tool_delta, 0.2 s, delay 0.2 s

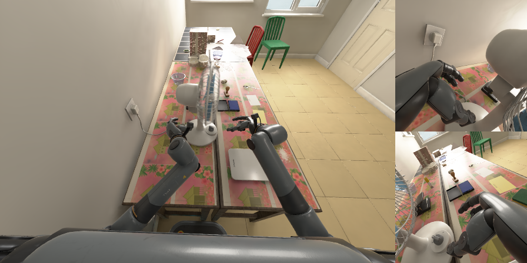R 181 501 455, -74 58 34, 53 19 83, 47, tips 17 3 123, 27 89 125, 6 44 75, -13 40 67. L -71 476 437, 39 51 76, 89 0 -46, 71, tips 17 -3 123, 28 -90 125, 6 -90 125, -16 -90 121. Camera 1380, 0 77 63, 100 0 0

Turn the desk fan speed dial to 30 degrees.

done
